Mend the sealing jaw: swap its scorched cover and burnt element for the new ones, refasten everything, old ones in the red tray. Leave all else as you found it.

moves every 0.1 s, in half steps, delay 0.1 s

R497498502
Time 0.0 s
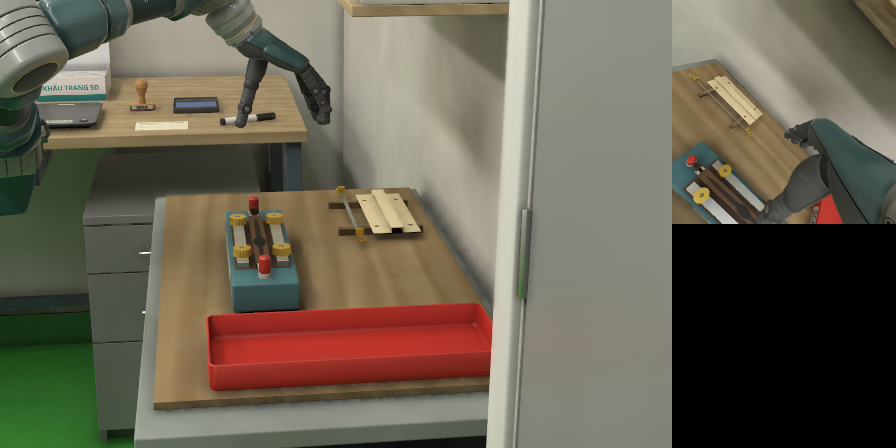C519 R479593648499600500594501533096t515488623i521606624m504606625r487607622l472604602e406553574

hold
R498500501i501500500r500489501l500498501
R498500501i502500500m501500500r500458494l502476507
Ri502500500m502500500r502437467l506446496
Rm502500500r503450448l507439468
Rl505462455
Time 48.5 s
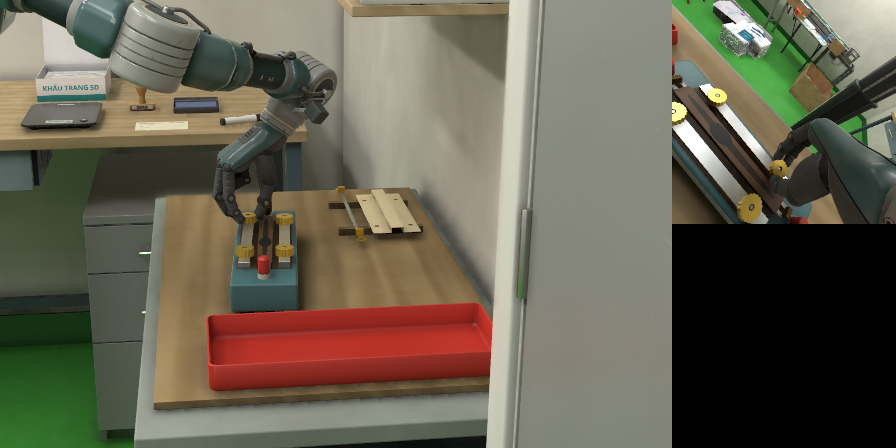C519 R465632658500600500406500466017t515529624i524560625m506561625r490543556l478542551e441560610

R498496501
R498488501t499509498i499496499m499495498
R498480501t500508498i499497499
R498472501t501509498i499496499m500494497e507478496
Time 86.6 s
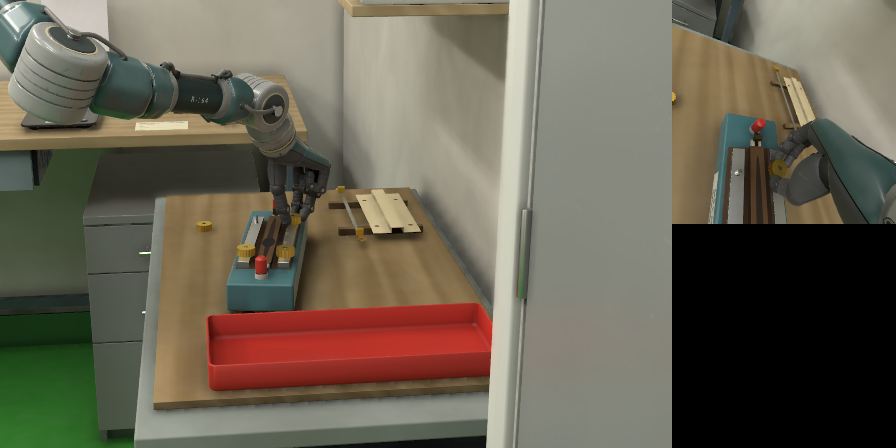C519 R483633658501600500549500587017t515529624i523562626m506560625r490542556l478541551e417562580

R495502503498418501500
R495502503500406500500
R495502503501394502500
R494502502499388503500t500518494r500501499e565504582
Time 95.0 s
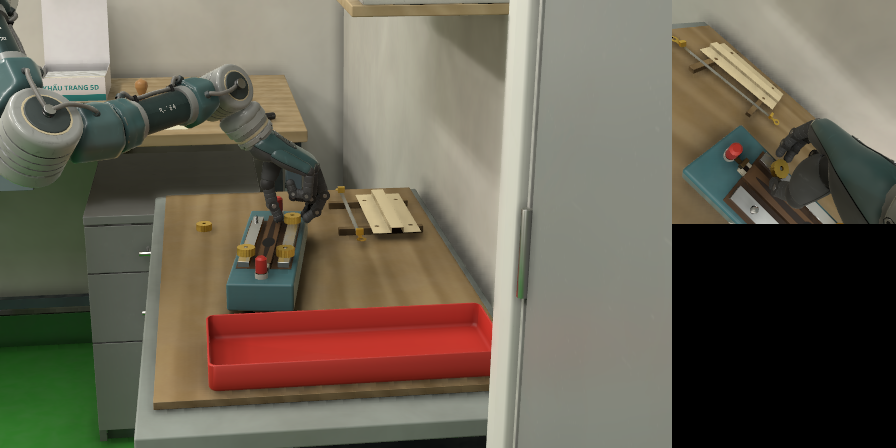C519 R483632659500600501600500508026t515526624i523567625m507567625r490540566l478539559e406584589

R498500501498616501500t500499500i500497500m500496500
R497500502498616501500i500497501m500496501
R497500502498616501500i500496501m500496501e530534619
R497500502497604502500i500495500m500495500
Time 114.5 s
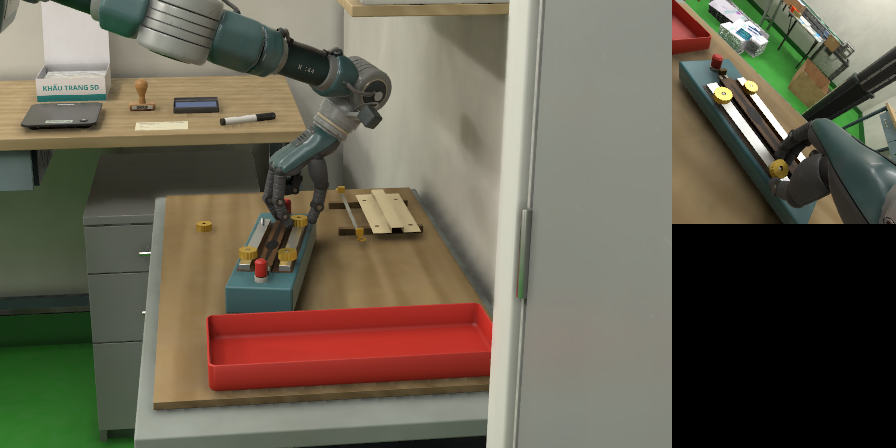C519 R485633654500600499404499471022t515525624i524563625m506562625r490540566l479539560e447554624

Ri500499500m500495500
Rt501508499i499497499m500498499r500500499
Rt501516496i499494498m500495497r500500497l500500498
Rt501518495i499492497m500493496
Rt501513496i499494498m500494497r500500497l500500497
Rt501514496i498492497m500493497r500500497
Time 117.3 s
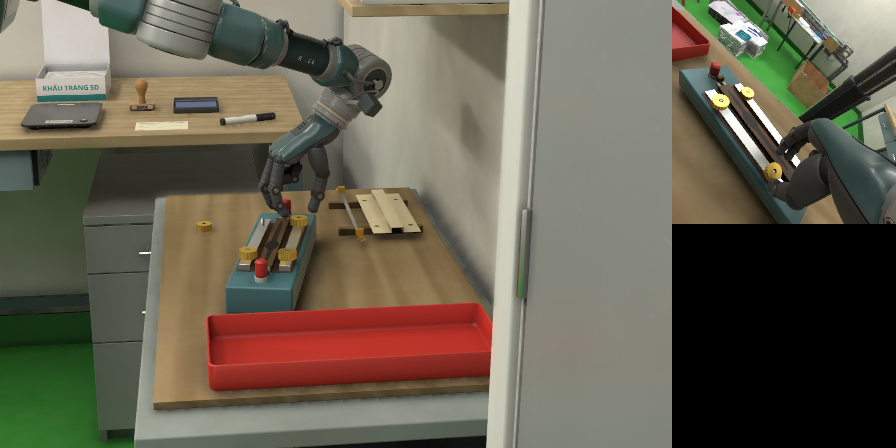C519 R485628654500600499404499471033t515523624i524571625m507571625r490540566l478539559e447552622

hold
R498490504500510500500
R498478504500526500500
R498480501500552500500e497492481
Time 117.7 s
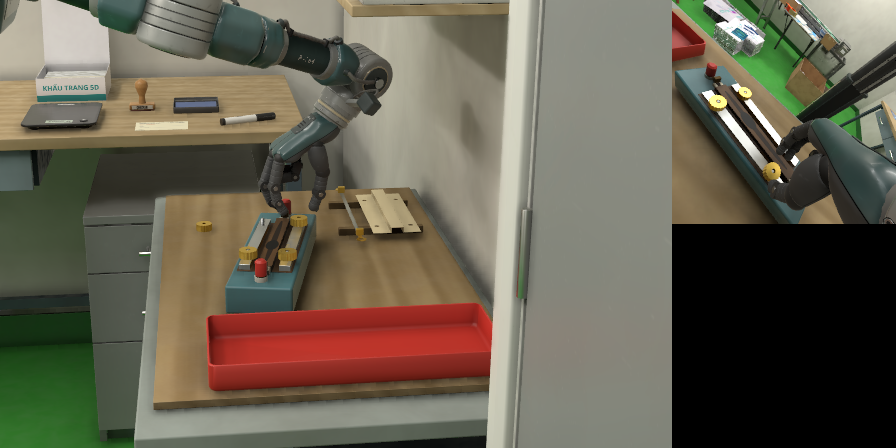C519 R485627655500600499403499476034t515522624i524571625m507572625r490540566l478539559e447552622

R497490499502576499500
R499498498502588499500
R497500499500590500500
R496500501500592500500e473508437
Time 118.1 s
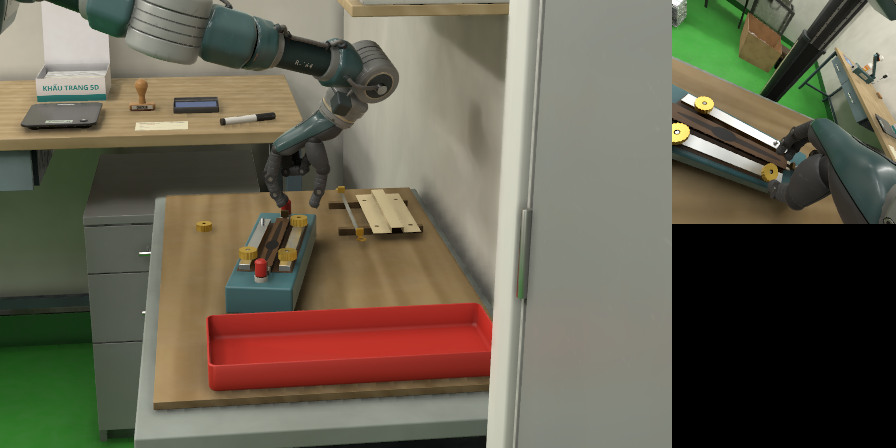C519 R485625654500600500405500530034t515522624i524571625m507572625r490540566l478539559e445552614

R497500502500592500500
R497500502501592497500
R497500502501592497500
R496498501502592499500e449496426
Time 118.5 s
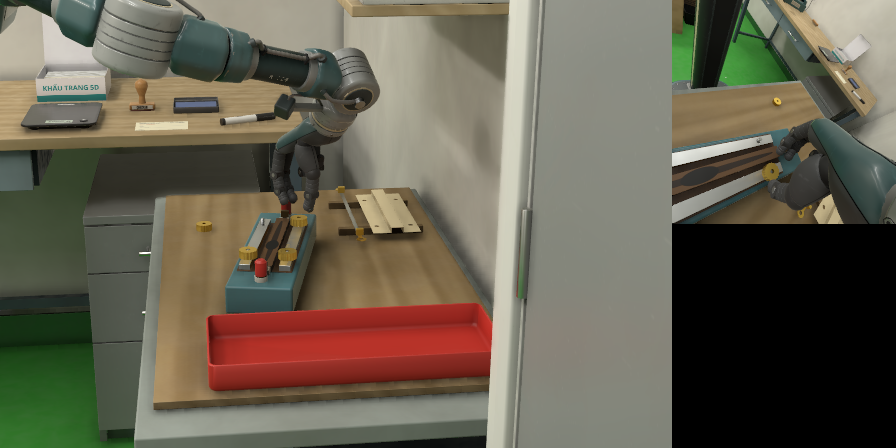C519 R485626655500600499444501583035t515522624i524571625m507572625r490540566l478539559e437553599

R497498502502592499500
R497500502499592498500
R497502502499590498500e460476450
R498500501501582497500
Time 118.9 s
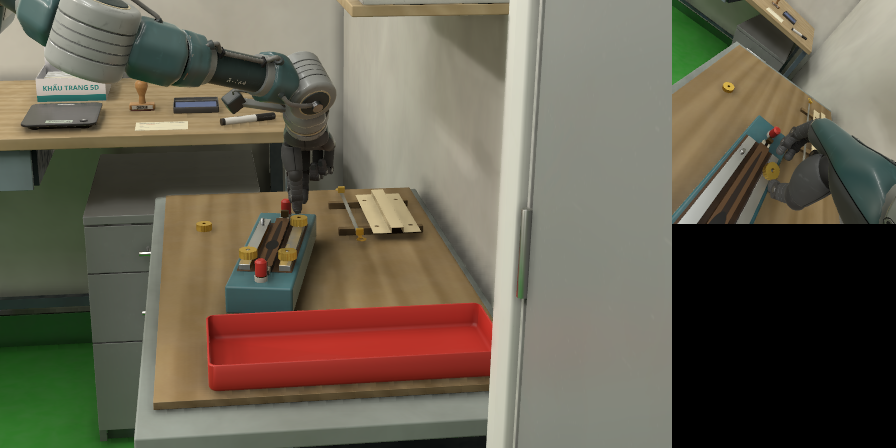C519 R485626654499600499508502600035t515522624i524571625m507572625r490540566l478539559e427551585

R499498503501570497500
R498498504500562500500
R495498503500560500500
R495498503502562499500
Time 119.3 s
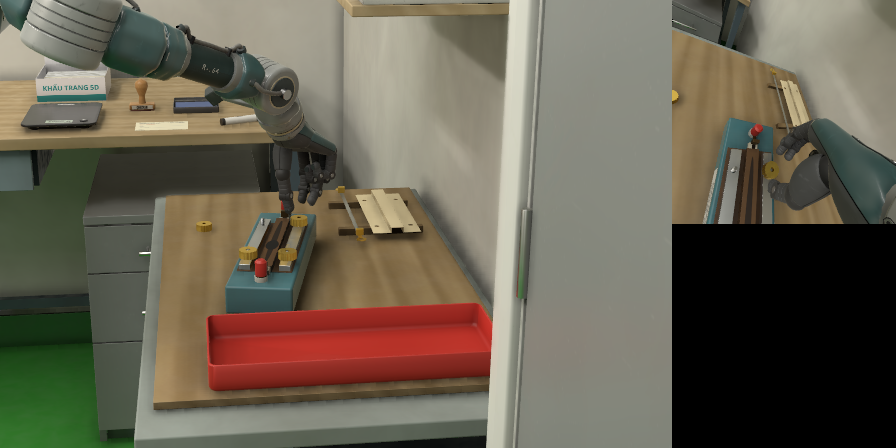C519 R485626654499600499555502583035t515522624i524571625m507572625r490540566l478539559e422546579

R497500502502562499500
R498500501500570500500
R499500503499578498500
R501498504499586498500
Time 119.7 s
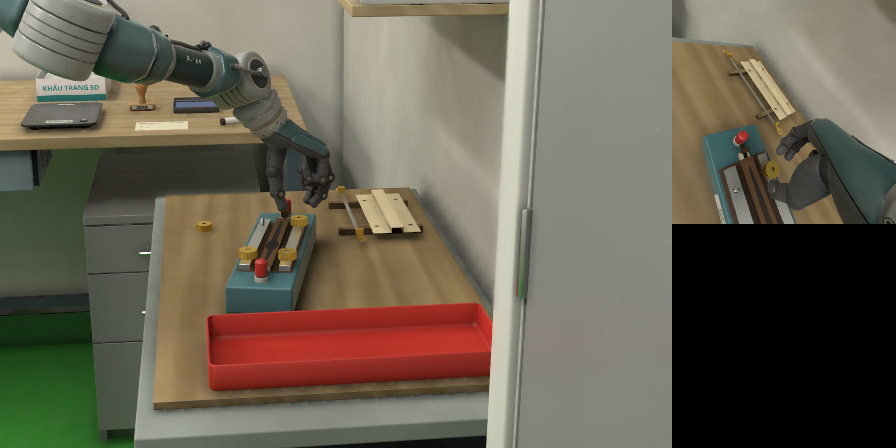C519 R484626655499600499588501548035t515522624i524571625m507572625r490540566l478539559e420549578

R501498502499590498500
R501498502499592498500
R499500503499594498500
R498500501500594500500e539538563
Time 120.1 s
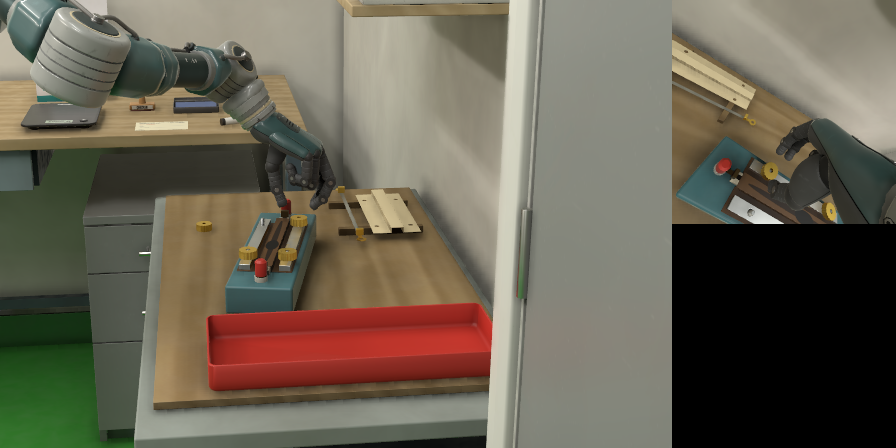C519 R485626655500600500599500485035t515522624i524571625m507572625r490540566l478539559e423558584

R498500501498592501500
R498500501498592501500
R497502502498592501500
R497508502498574501500e521528561
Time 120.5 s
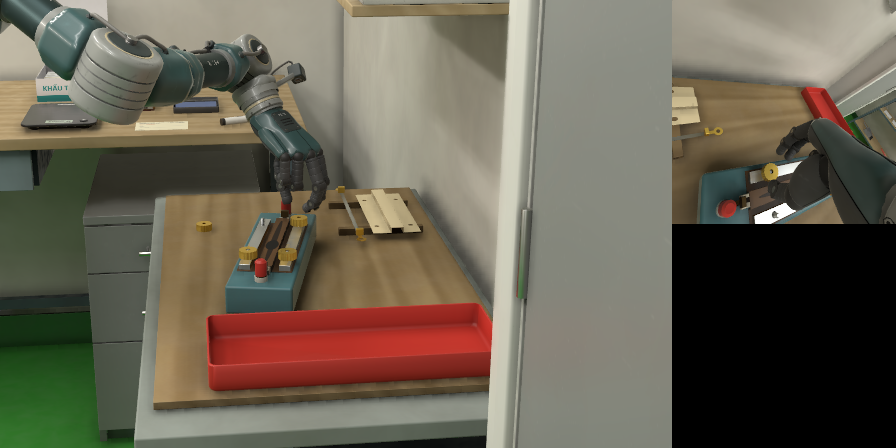C519 R485626655500600500568500427035t515522624i524571625m507572625r490540566l478539559e430567597

R496518501498548501500e512518540
R497518499500526500500
hold
hold
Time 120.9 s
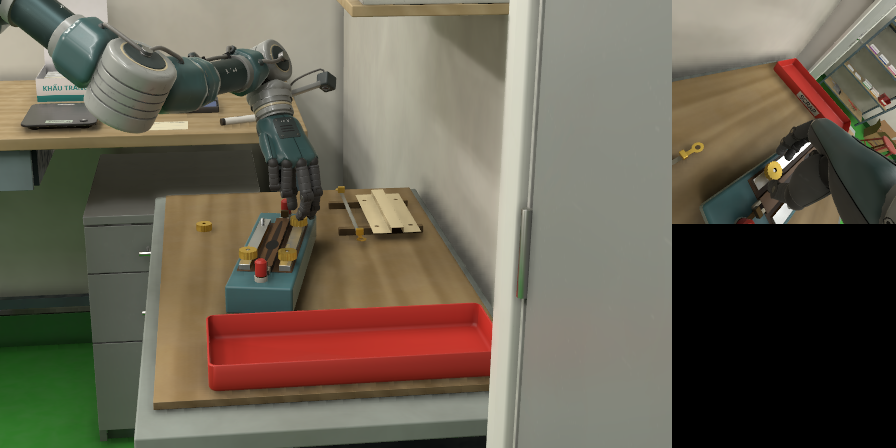C519 R485629654500600500542500409035t515522624i524571625m507572625r490540566l478539559e433571606

hold
R497508502
R497516502
R497518502
R499516503
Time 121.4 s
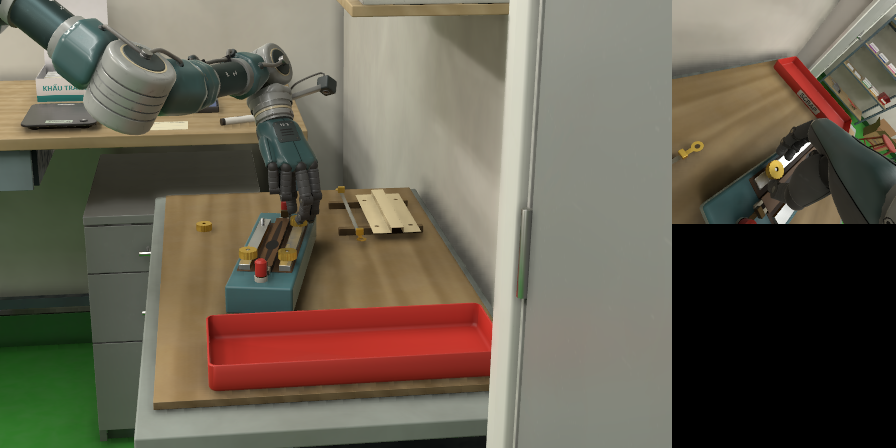C519 R485631654500600500542500409035t515522624i524571625m507572625r490540566l478539559e433572607

R499510503
hold
hold
Rt500506500i500495500m500495500
hold
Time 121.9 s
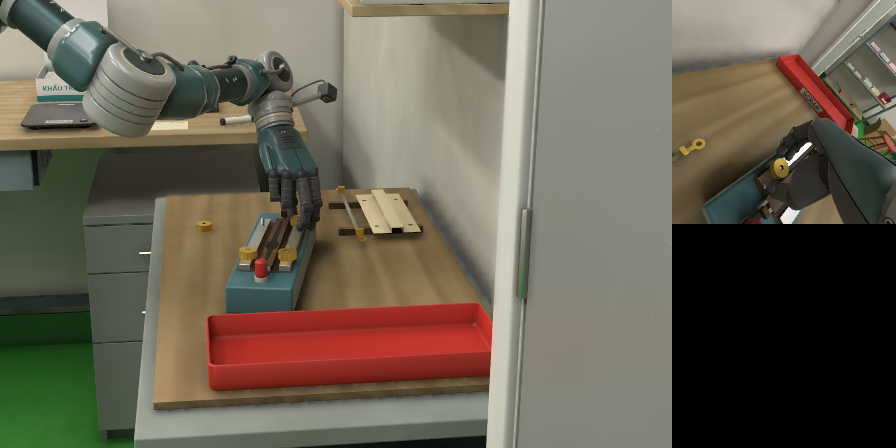C519 R485633655500600500542500409034t515522624i524571625m507572625r490540566l478539559e432573607

Rt500506500i500495500m500495500
Rt500505500i500495500m500495500
Rt500505500i500495500m500495500
Rt501505500i500495500m500495500
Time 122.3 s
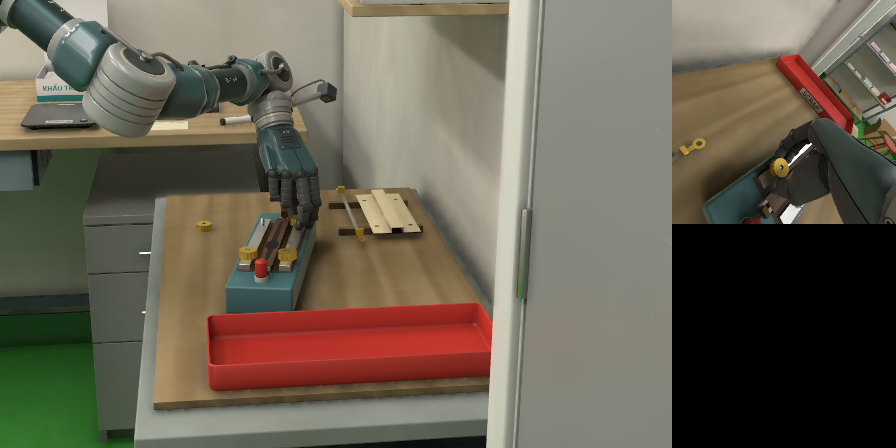C519 R485633655500600500542500409023t514528625i524565625m507566625r490540566l478539559e432573607

Rt501502500i500499500m500499500
Rt501509498i499497499m500498499r500500499
Rt502516495i499494498m499495497r500500497l501500497
Rt502520493i499491497m499492496
R498500501500476500500r500500497
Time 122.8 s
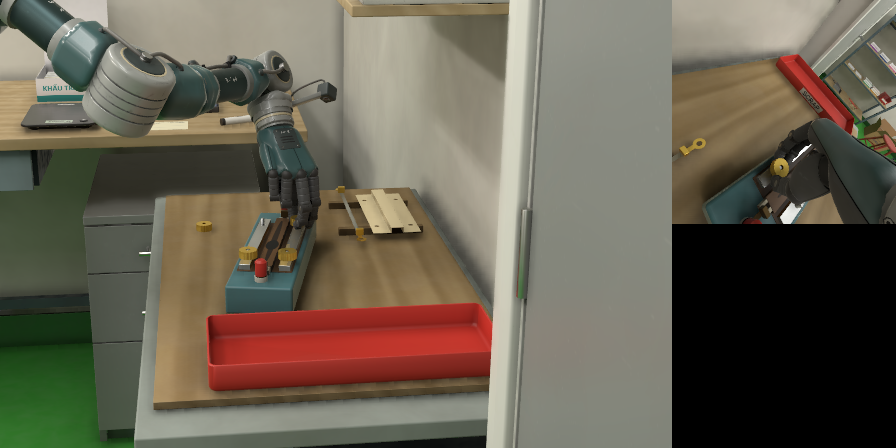C519 R485633655500600500542501409018t514530625i524563626m506563625r490540564l479539558e432573607

R498498501500434500500t502513496i499493498m500495498r500500497l501501498
R500498500500402500500l501501498e477458422
R500498500499388498500t500515496i498492498m501494498r500500497l500500498
R499498503500386500500t496517495l500500498
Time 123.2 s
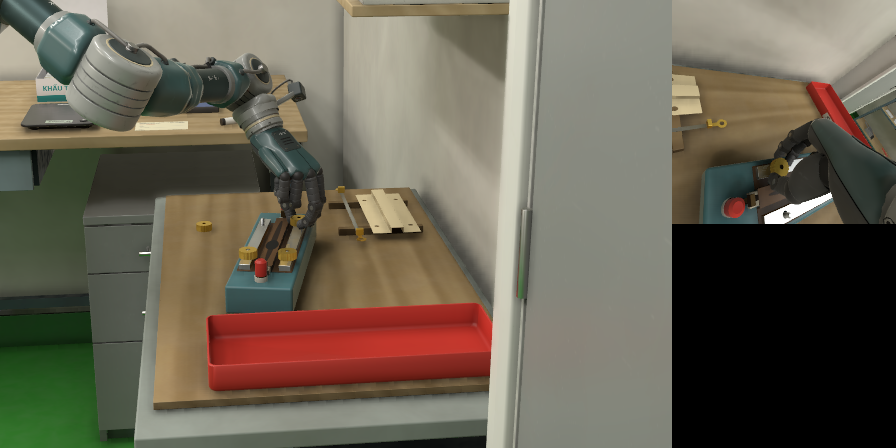C519 R485633655499600500581501441017t519530624i524562625m506562624r490540561l479540555e430569599

R497498502500388500500t494519494i499492498m500493498r500501497l500500498e461450425
R497500502502390499500t491518494i499492497l500501498
R496500501502394499500t487516494m500492497r500501498l500501498e475446452
R495500496500402500500t487514495i499495498m500490496r499501498
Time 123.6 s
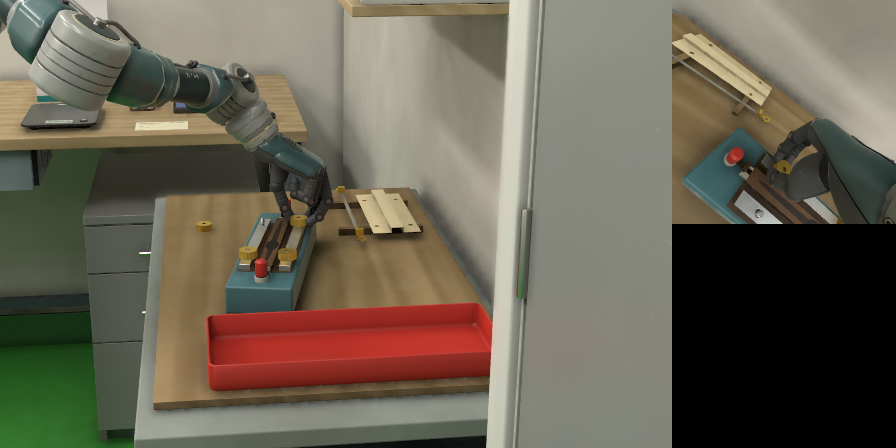C519 R485633656499600500599501517010t523535623i523558624m506563625r490541558l479540552e423559584

R497500495500414500500t493512496m500491497l500501499
R502498492500426500500e519438497
R503498491502438499500t495509497m500490496r500502499
R503498491501448497500
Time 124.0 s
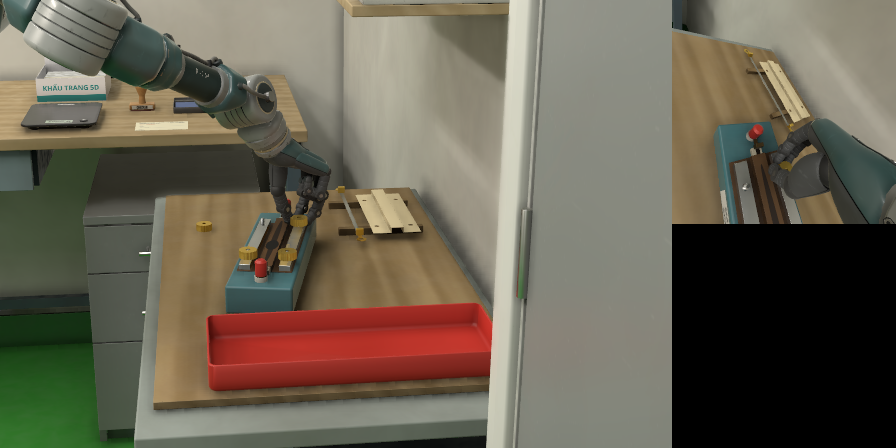C519 R484633656499600500572501570004t525540622i523556623m506563626r490542556l478542551e423548580

R504498492499452498500t492509496i499496499
R503498493497452499500
R501498494500444500500e494542506
R501498494500434500500
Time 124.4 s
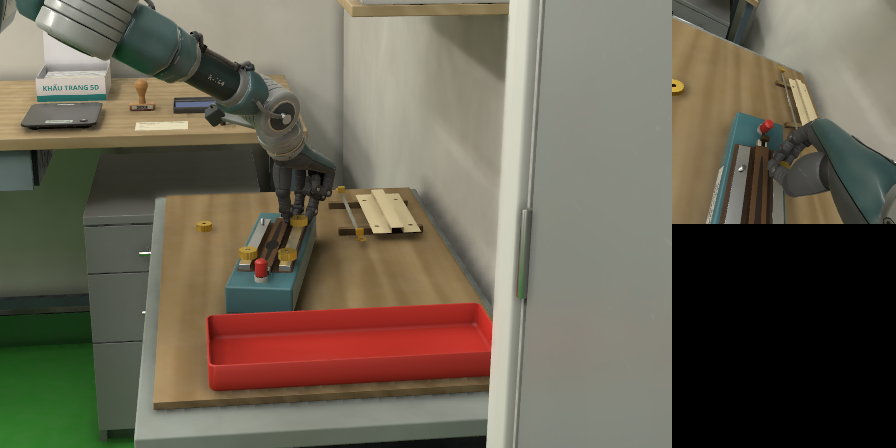C519 R485633656500600499543501590000t529544620i523557624m506561625r490543556l478542551e426544582

R498498494501418502500
R497498495499404503500
R502498496500396500500
R503498498500390500500e559514586
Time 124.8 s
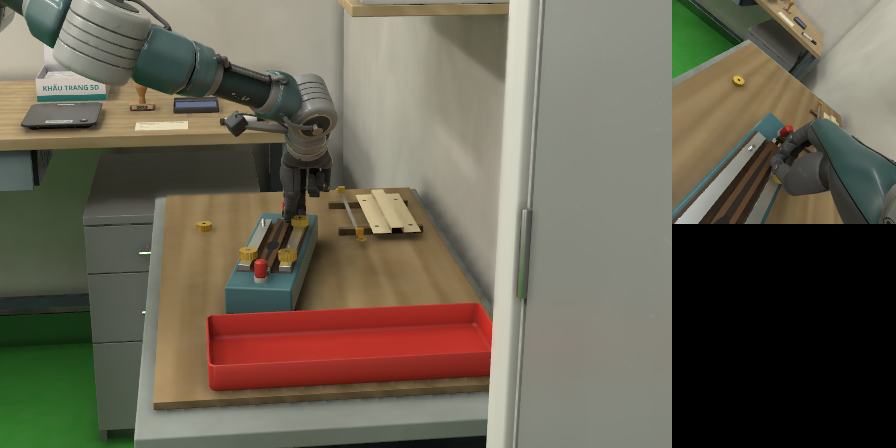C519 R484633655500600500483500599000t528550618i522556624m506558624r490543556l478542551e429553588

R501498497500388500500
R502498496498388501500t490499501
R502498496498388501500e551496603
R502498499497386499500t491498502e545484597
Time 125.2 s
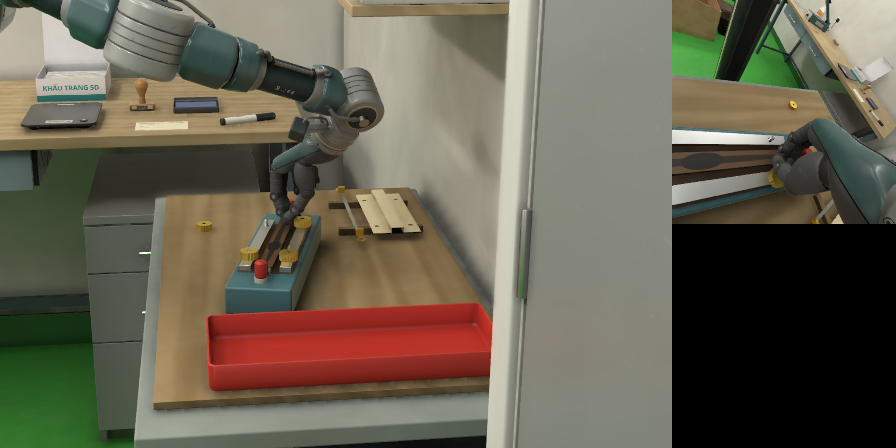C519 R484633655500600501417499556000t526552617i522558624m506554622r490543556l478542551e440555606

R503498501499386498500i500493498m500499500
R503498501500388500500t490487507i501498501m500501504r500497510l501497509e523484568
R503498501498416501500t490488507i501497501
R504500502497458499500i501495500m500499503
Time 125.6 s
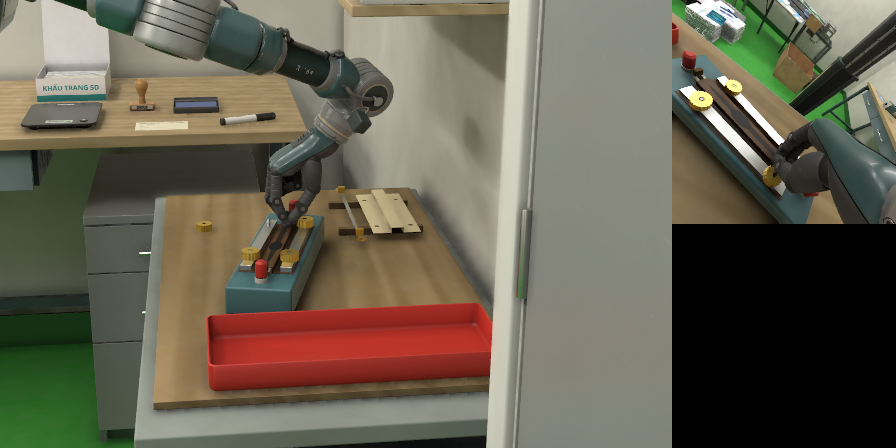C519 R484633654499600501402500481000t524552618i523561626m506554624r490541561l479539556e447552621

Rt493490505i500491499m500496500r500500503
Rt494491505i499490499
Rt496491503i498492497m500497498l500500499
Rt497500500i497488496m499494497r500500498l500500498
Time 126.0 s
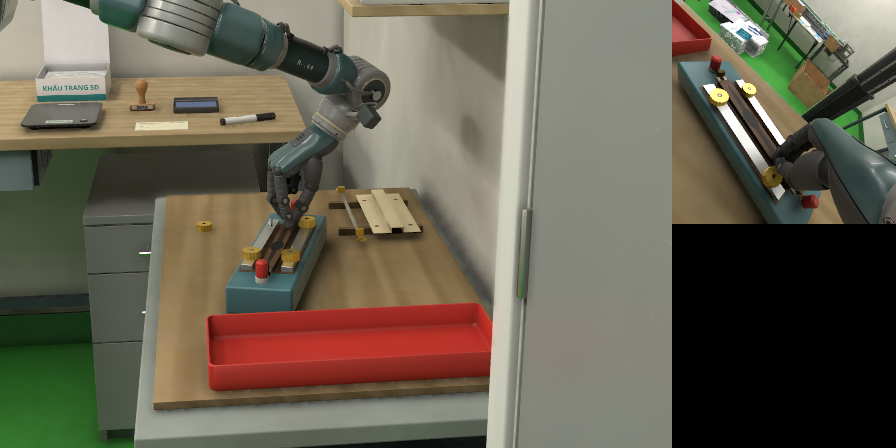C519 R484632653499600499404499471000t519552621i525559628m506551625r490540566l479539560e448551624

R498500501500500500500t497506497i497485495m499491496r500500497l501500497
R497498502t497506497i497486495r500500497
Rr500500497l501501497
Rt498506496r500500497
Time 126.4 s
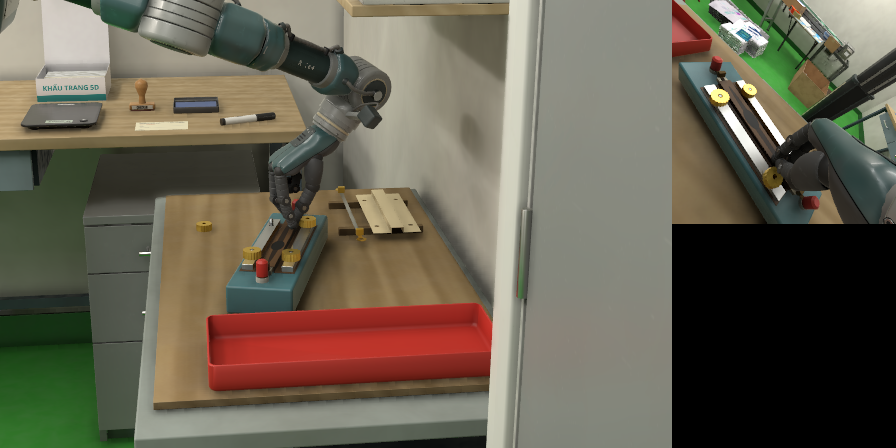C519 R485632653499600499404499471000t518552621i525556627m506545623r490540563l479539557e448551623

Rt498505496i497489496r500500497l500500498
R498498504t498501498i498492497m500500499r500500497l500500498
R498492504t497493502i499496499m501504502l500500498
R499484503t496493502r500501498l500501498
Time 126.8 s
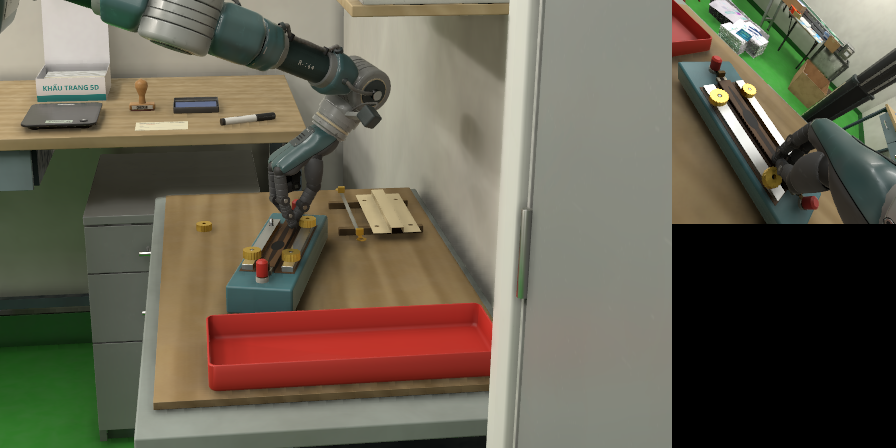C519 R484632653499600499404499471000t518551619i525556626m506545622r490540560l479539554e448551623

R499478503t496493502l500501499
R497480502r499501500l500501500
R497486502t497496501r499501501l500500501
Rr500500502l500500502
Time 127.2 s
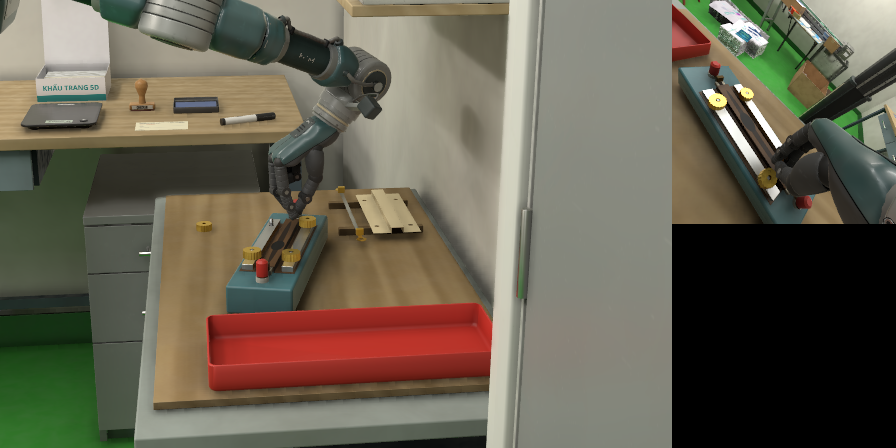C519 R485629654499600500404499471000t517547620i525555626m506545623r490541559l479540553e448549622

Rt497496501m500503501
Rm500503502
hold
R497496502
R497490502
R498486501
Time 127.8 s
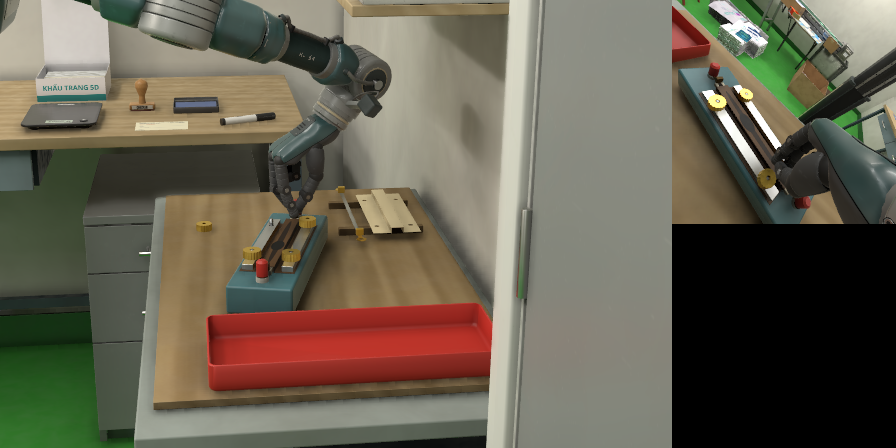C519 R485628654499600500404499471000t517546620i525555626m506545623r490541560l478540555e448549622

R503486501t497496501m500504501
R508492502t497491502i500503500m500509502r500500501l501500501
R511500502t497481503i500512501m500519503r500500502l501499503
R511506502t497475502i501517501m500524502l500499504
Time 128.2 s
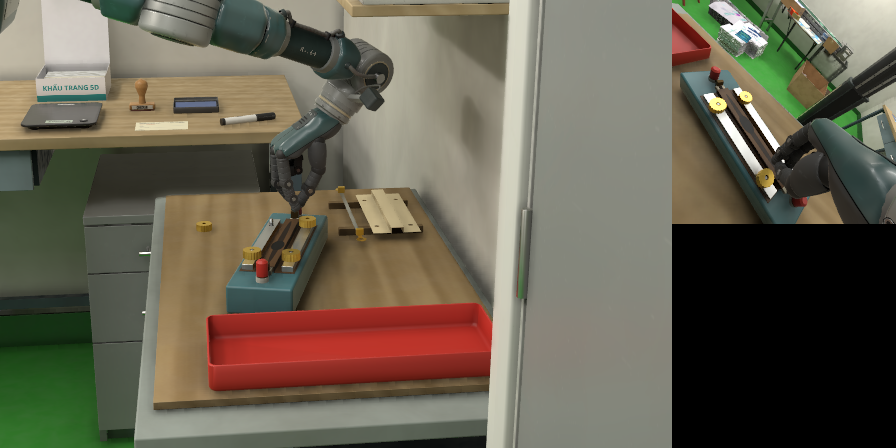C519 R486626653499600500404499471000t517545620i525555626m506548623r490541561l478540555e448548622

R508508502i500514500r500500502l500499504
R503508501t500491500r500500502l500500502
R500510500t501497501i499503499
R498510501t501500501i499501499r500500502
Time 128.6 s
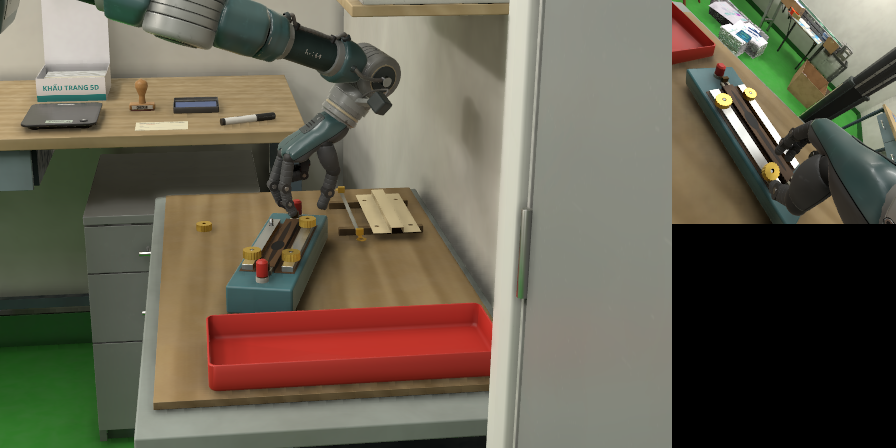C519 R488628654499600500404499471035t514521623i525571627m506571625r490541563l478539559e449549625

R498508501
hold
Ri500499500r500499501
Rt500501501m501500500
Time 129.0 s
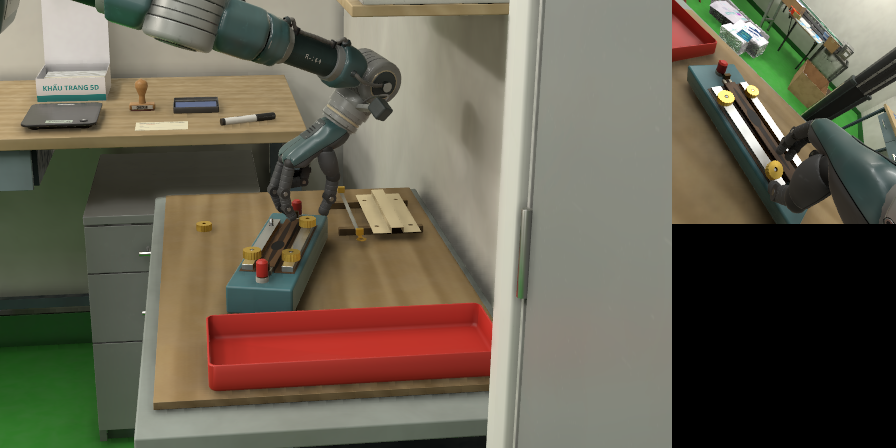C519 R488630654499600500404499471036t515521624i524572626m506572625r490540566l479539559e449550626

hold
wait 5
R496506501
R496514501
R496518501
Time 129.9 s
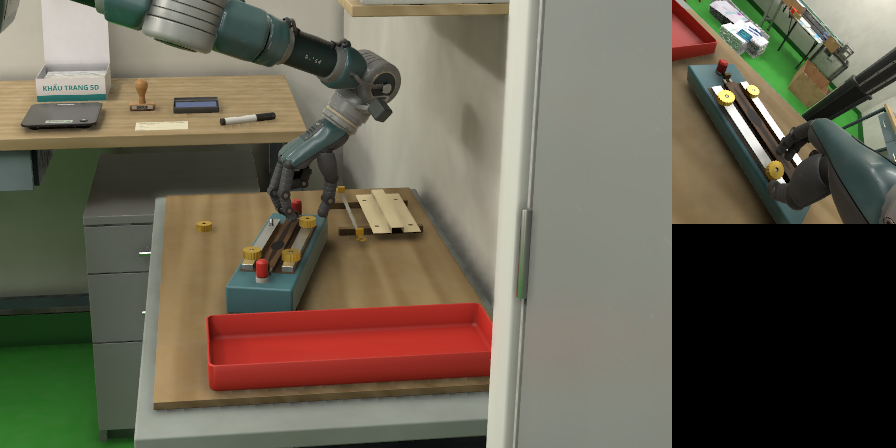C519 R488630653499600500404499471035t515522625i524571626m507572625r490540566l479539559e449550626

R498516501
R498510501
R497504502
hold
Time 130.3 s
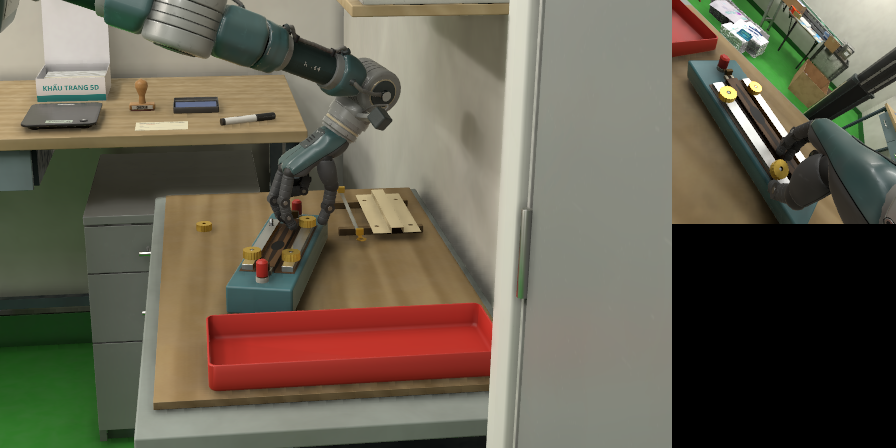C519 R488633653499600499404499471035t515522625i524571625m507571625r490540566l479539559e448552627

Rt500503500i500497500m500497500
Rt500505500i500495500m500495500
Rt500505500i500495500
Rt500505500i500494500m500495500
Rt500500499i499493500m500495500
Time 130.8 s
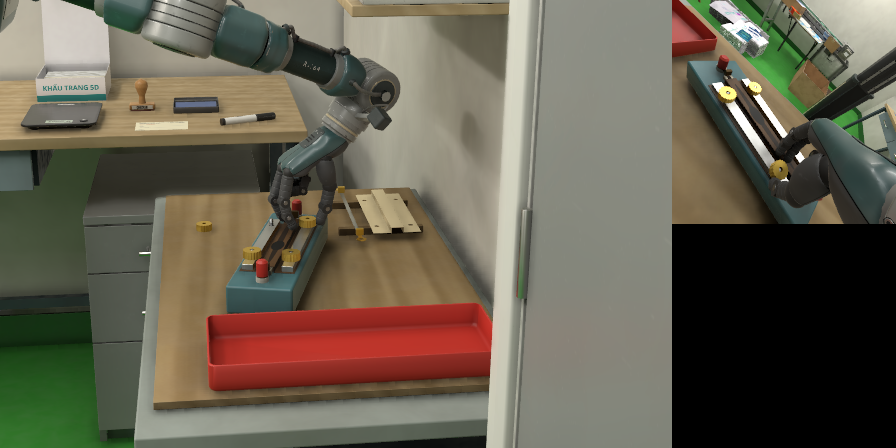C519 R488633653499600499404499471028t515525625i524569626m507567625r490540566l479539559e448553628

Rt500499500i499493500m500495500
Ri499492499m500495500
Ri500491499m500495500
Ri500492499m500499500
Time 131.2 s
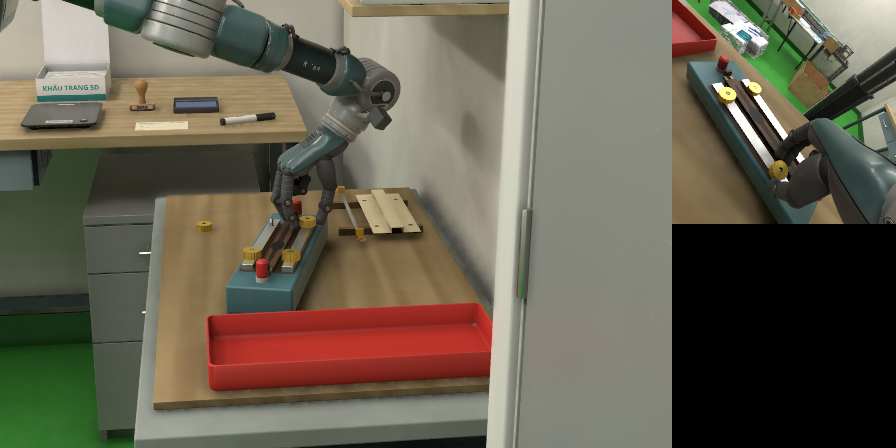C519 R488633653499600499404499471024t515524625i524564626m507561625r490540566l479539559e448553628

Rt500502500i500498500
Rt501509498i499497499m499497499r500500499
Rt501515496i498494497m499494497r500500497l500500497
Rt501519495i498491497m499492497l501500497
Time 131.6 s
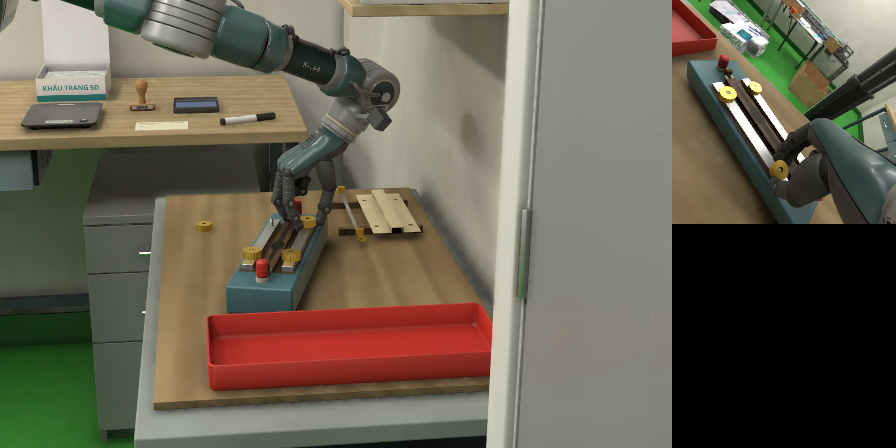C519 R488633653499600500404499471019t515526624i524560626m506560625r490540565l479539559e448553627

Rt501517495i498491496r500500497
Rr500500497l501501498
Ri499490496l500500498
Rr500500497l500500498
Rt501514496i499492498r500500497l500500498
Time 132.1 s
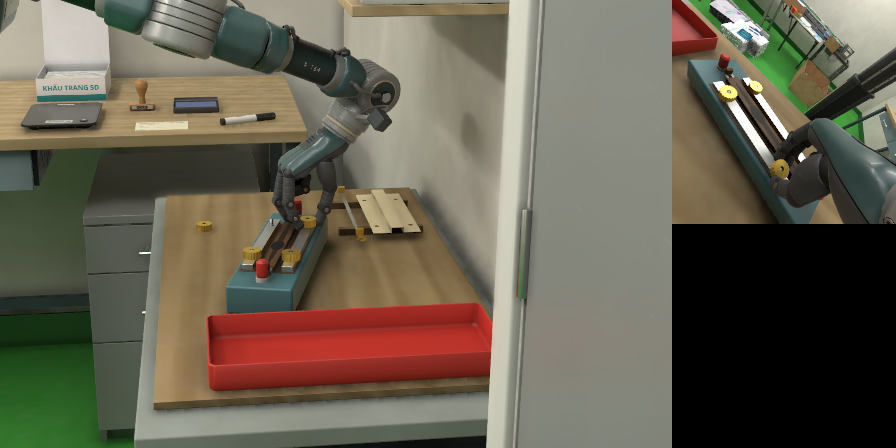C519 R488633653499600500404499471017t515528624i524560625m505559624r491540561l479540555e448553627

R498494501t500513497i498493498m500494498l500501498
R498486501t500511497m500495498r500501498l500501498
R497476502l500501498
R497470502t500510498r499501498
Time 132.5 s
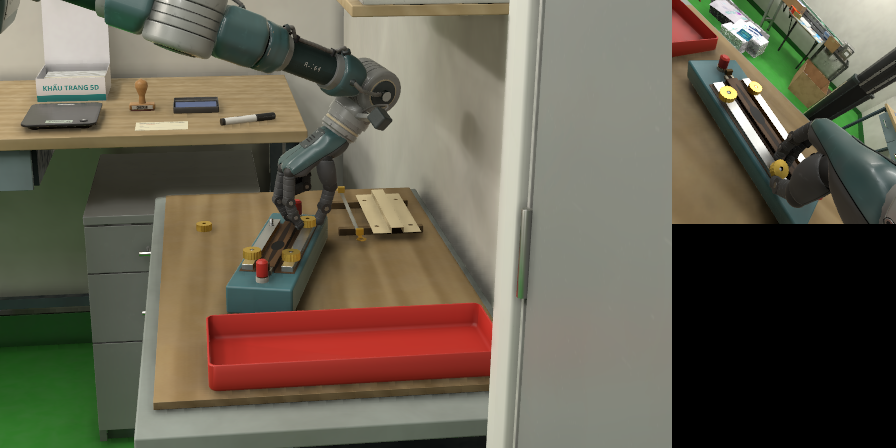C519 R488633653499600499404499471018t515528624i524560625m505560625r491540558l479541552e448552627

R497476502i499493498r499501499l500501499
Rt501506498i500498499m501496498
Rt501503499i500499500m501498500r500502499
Rt500495502i501503502m501503502r500499509l501497508
